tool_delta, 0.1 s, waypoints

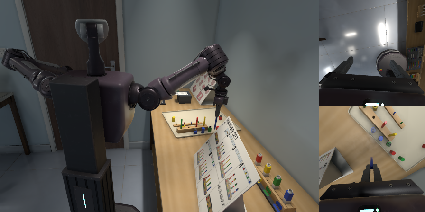R 356 518 1044, 0 100 0, 46 0 89, 9. L -570 613 1213, 0 100 0, 99 0 -17, 110. Base. Camera 706, 1 41 91, 100 -2 0

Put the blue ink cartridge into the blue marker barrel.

R422486490500499515492 L500500500500500500500 B500500500
